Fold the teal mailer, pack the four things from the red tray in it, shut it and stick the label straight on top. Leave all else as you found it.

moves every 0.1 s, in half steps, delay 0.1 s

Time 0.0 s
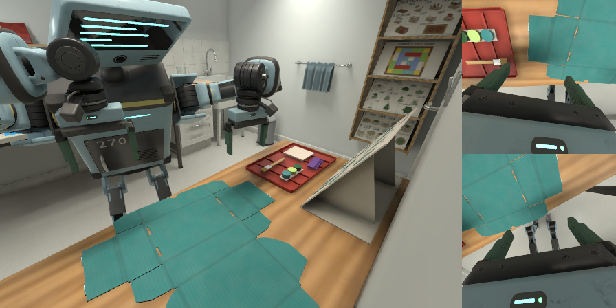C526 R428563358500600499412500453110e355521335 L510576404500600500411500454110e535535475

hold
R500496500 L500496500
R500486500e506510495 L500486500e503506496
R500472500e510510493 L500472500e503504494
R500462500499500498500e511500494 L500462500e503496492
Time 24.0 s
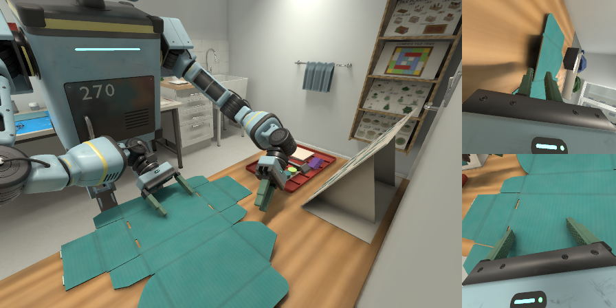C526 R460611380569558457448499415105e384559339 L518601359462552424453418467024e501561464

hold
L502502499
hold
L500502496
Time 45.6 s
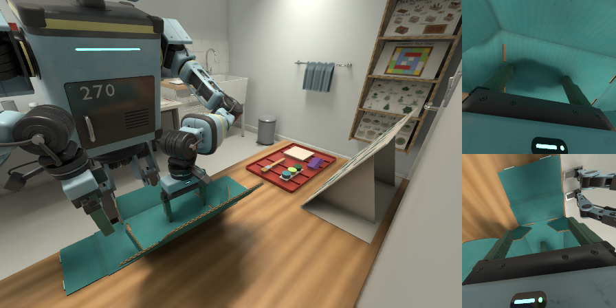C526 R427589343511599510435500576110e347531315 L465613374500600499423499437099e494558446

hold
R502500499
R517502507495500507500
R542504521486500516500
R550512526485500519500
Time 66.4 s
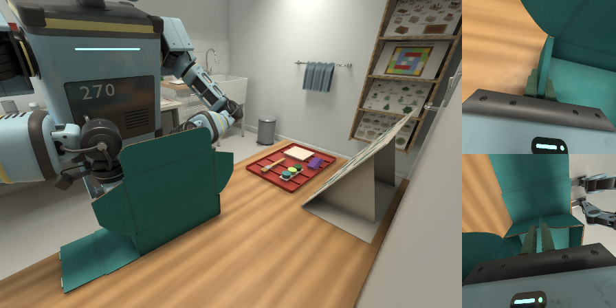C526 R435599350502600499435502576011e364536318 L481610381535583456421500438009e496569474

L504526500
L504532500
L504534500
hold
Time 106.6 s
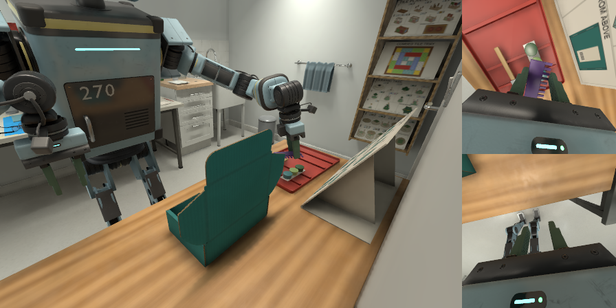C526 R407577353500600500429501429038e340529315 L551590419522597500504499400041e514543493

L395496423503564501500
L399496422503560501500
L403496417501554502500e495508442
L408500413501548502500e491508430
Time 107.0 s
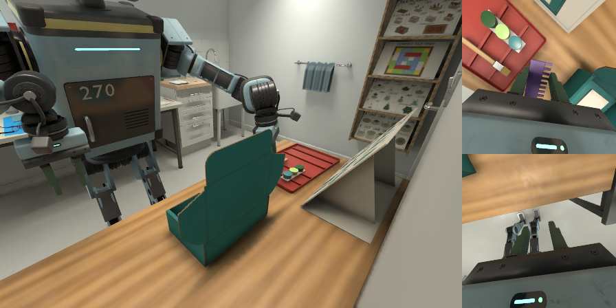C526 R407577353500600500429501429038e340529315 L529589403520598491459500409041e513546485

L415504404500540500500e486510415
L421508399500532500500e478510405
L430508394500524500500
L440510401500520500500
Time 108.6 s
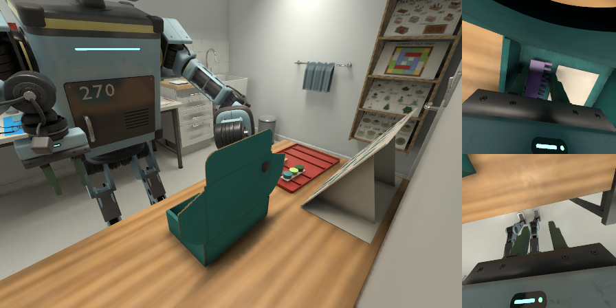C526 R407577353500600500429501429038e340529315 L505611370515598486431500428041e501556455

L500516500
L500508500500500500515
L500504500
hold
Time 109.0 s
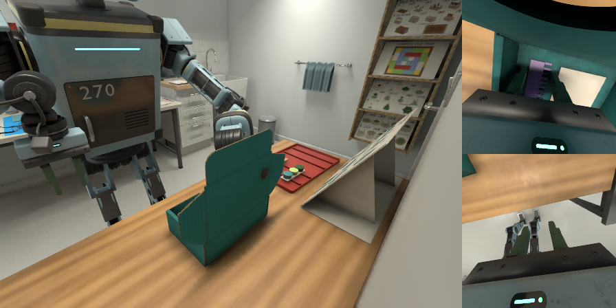C526 R407577353500600500429501429038e340529315 L505613370515598485431500428056e500557455

hold
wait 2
L498446501e517476498
L500396504500500500497e529458499
L513384520500498500497e534456514
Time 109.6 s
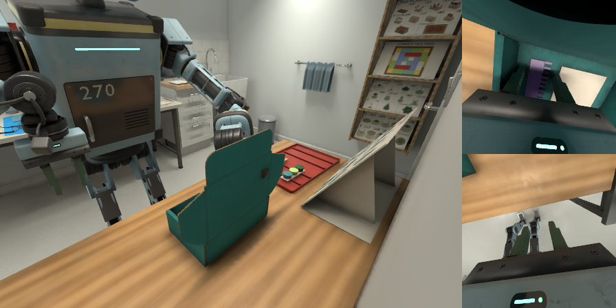C526 R407577353500600500429501429038e339529315 L505606370515598485431500428055e503552455

L525410548501494502500
L544442576502488504500
L558472599500480504496
L570492606501464506500
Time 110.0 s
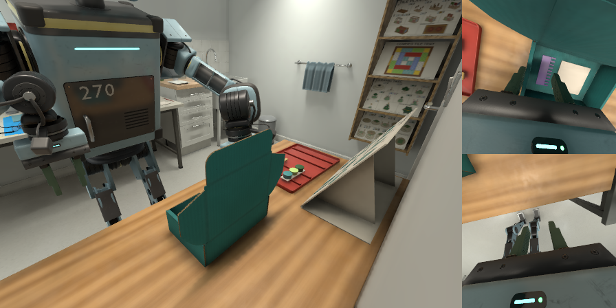C526 R407577353500600500429501429038e339529315 L511589382515598486435499424049e510548469

L579496597502450508500
L577500580500440509500e513488561
L572502566500436509500
L567502556501434511500
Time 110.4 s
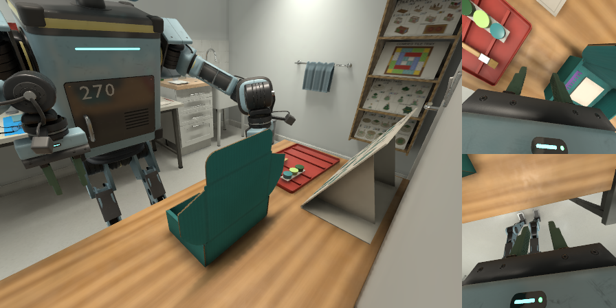C526 R407577353500600500429501429038e339529315 L527589402513599492468496405049e513546483

L564502550501434511500
L562504547500436509500
L562504542500436509500
L563508544500434509500
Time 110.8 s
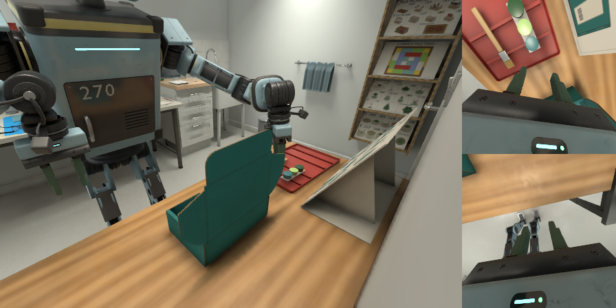C526 R407577353500600500429501429038e339529315 L541589413508600498517496401049e513546486

L563516544500436509500
L558540542500442509500
L550558535499452507500
L529544521500472504500
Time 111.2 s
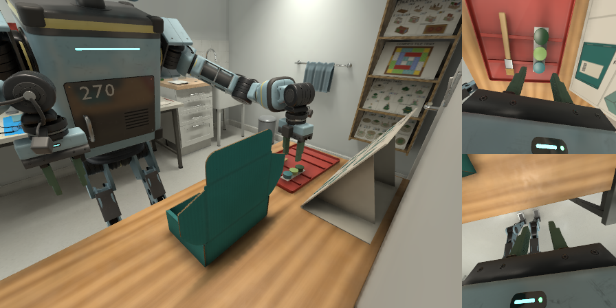C526 R407577353500600500429501429038e340529315 L554596422501600500559499419049e512547486

L510514506500490500500
hold
hold
L502524499
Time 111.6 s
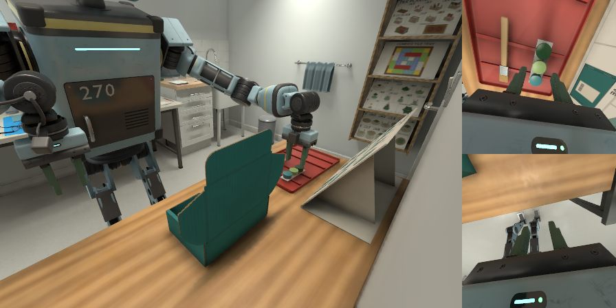C526 R407577353500600500429501429038e340529315 L556599423500600500565500424049e512548486

L504546498
L501552497e495510494
L502540499
L501524502
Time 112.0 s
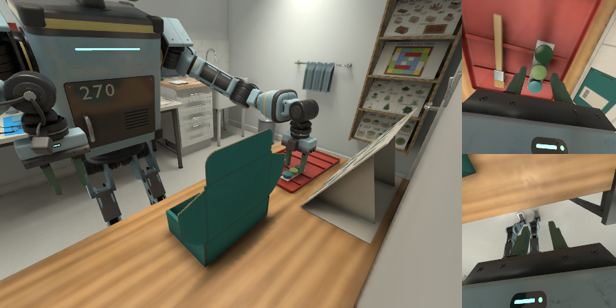C526 R407577353500600500429501429038e340529315 L557608423500600500565500424049e511550485

L498514501
hold
hold
L502500499500500500472
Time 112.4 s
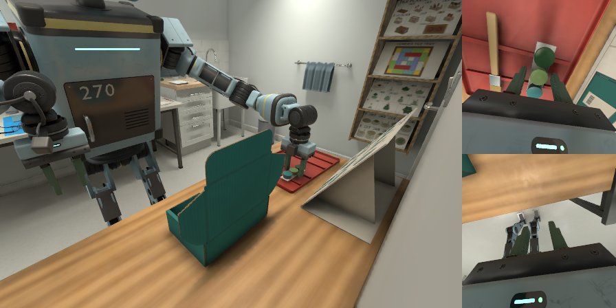C526 R407577353500600500429501429038e340529315 L557610423500600500565500424049e510550485

hold
hold
hold
hold
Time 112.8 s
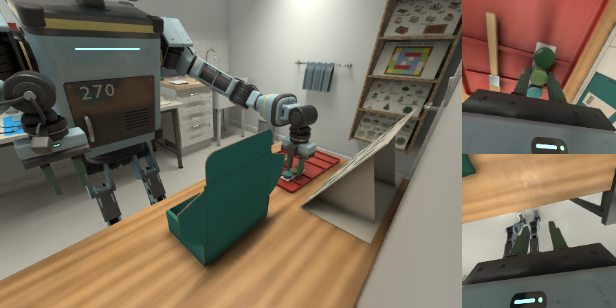C526 R407577353500600500429501429038e340529315 L557610423500600500565500424032e511550485

hold
L499470498
L496438497
L482412491500498500500
L459412481
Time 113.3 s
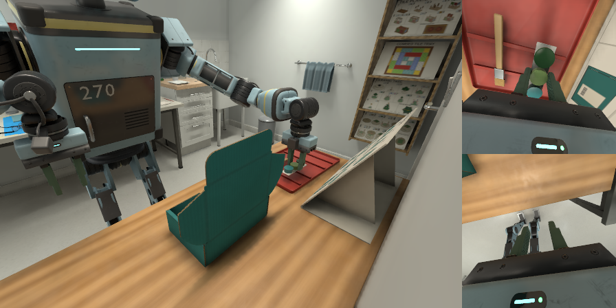C526 R407577353500600500429501429038e340529315 L555599422500600500566499425032e512548486

L430438460501496502500
L407468447501494502500
L394488438500494500500e490518472
L395490437500494500500e498504470
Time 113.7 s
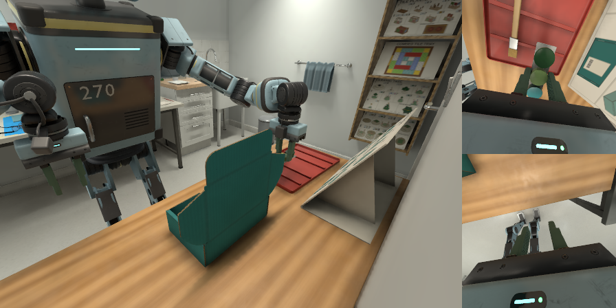C526 R407577353500600500429501429038e340529315 L537590412501600500568499427032e511549483

L396492434e503490462
L398494433501496502500e499494451
L400494428500496500500e496492439
L402498424e488498429
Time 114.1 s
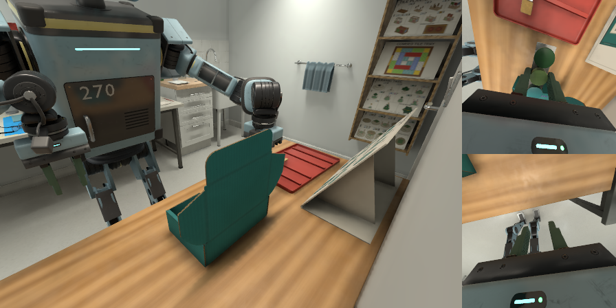C526 R407577353500600500429500429038e340529315 L515589397500600501571500429032e511548472

L409498419498498501500e478504419
L409502416e467510414
L413500414e460506410
L412500413e455502408
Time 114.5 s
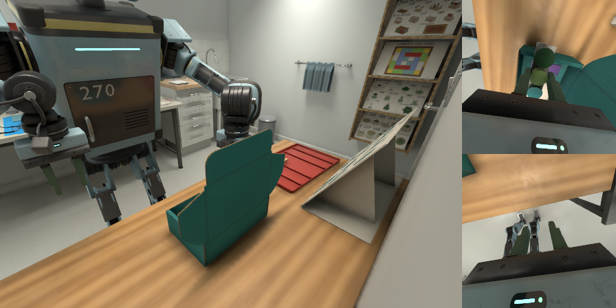C526 R407577353500600500429500429038e340529315 L496588379500600500571500430032e505549454

L415502413e449498409
L420502420e448494417
L449500450499498498500
L482500482
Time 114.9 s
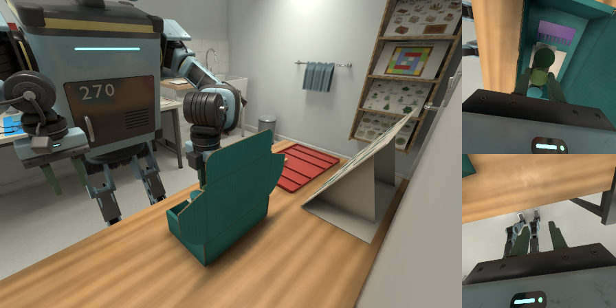C526 R407577353500600500429501429038e340529315 L480589363500600501572500430032e495548437

hold
hold
hold
hold
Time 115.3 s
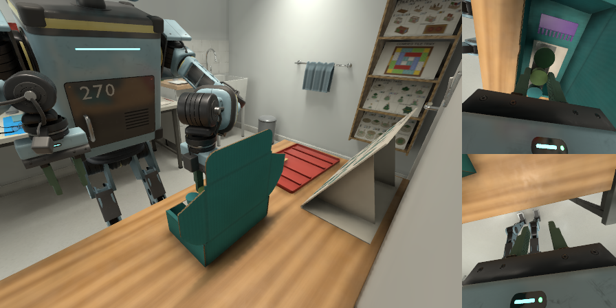C526 R407577353500600500429501429038e340529315 L480589363500600500572500431032e495548437

L499540503
L498578505
L498592505
L500578500
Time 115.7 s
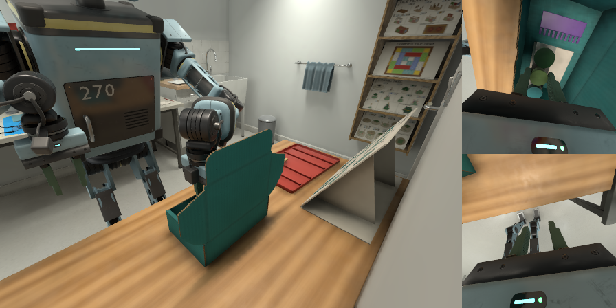C526 R407577353500600500429501429038e340529315 L480601364500600500572500431032e493553439

L500558500
L500534500
L500516500
L500508500500502500514
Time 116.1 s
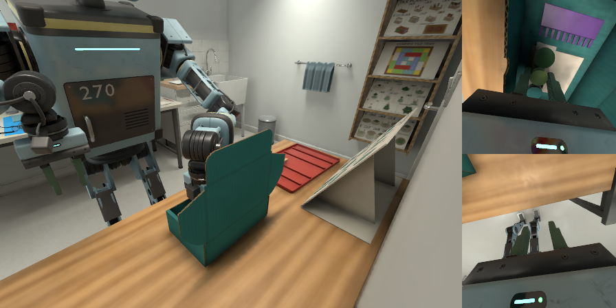C526 R407577353500600500429501429038e340529315 L480610364500600500572500431032e491557440

hold
hold
hold
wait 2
L500446500e516478496
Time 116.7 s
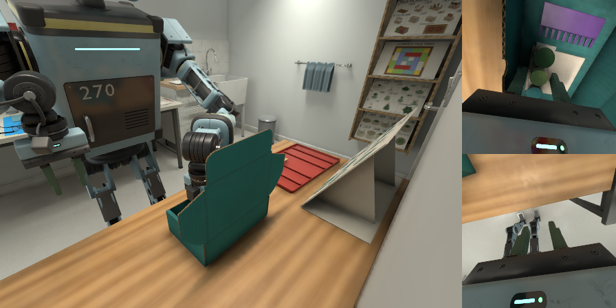C526 R407577353500600500429501429038e340529315 L480611364500600500571500430046e490557440

L502396504500500500497e529462494
L518386518e538460508
L537416542501500502496
L564450564
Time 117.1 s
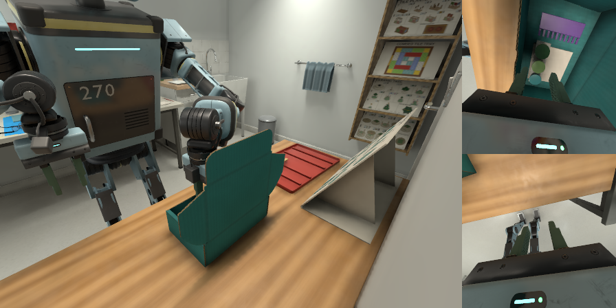C526 R407577353500600500429501429038e340529315 L483592367500600500571499430039e498550443

L582482581500500500494
L591500593
L589500594503500501497e545490596
L586502593503502501500e539484597
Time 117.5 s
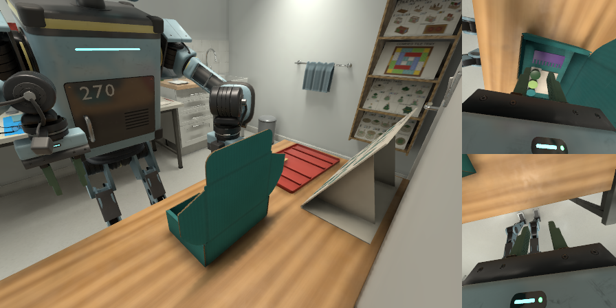C526 R407577353500600500429501429038e340529315 L500588384500600499571499430030e508549462

L584502594e531484599
L582504597500502500500e523484601
L579506601500504500500e518482601
L577508602500504500500e513478599
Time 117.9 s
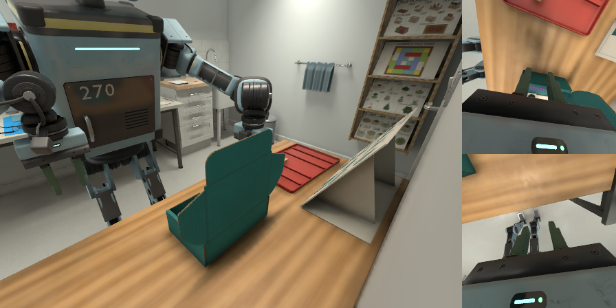C526 R407577353500600500429501429038e339529315 L515589402500600500570500429030e512547478

L574512604501506502497
L574512604500506500500
L570520601500506500500
L559544589
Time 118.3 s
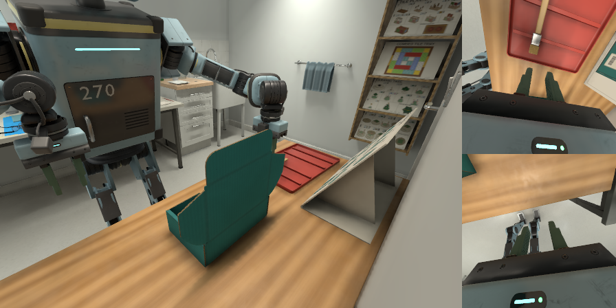C526 R407577353501600500429501429038e339529315 L532591424500600500567500426027e514542499

L547564570502504499500
L526548538
L510516511
hold
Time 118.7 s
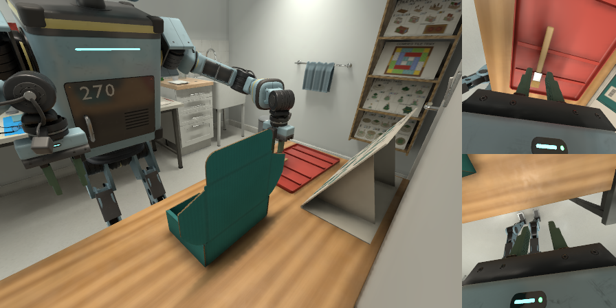C526 R407577353500600500429501429038e340529315 L541601439500600500565500424027e511540510

L500500500
L500504500
L503524501
L506546499500502500500
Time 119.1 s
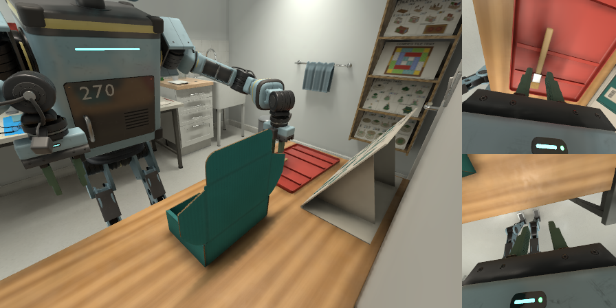C526 R407577353500600500429501429038e340529315 L542602439500600500565500424027e511541510

L504550498
L502542499500502500500
L502526499
L500514500
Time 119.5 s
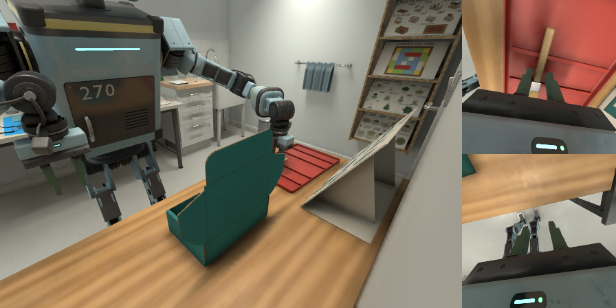C526 R407577353500600500429501429038e340529315 L542611439500600500564500423027e510544508

hold
L500502500
L500500500500500500472
hold
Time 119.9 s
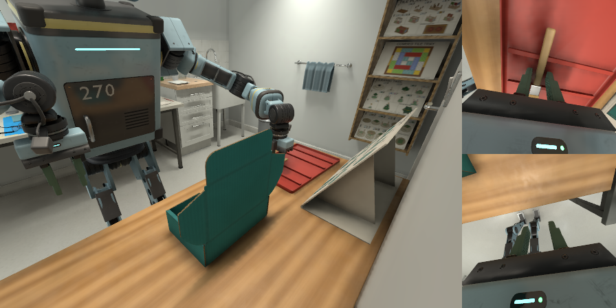C526 R407577353500600500429501429038e340529315 L542612439500600500564500423026e510545508

L500500500
hold
hold
hold
L500470500e507482505
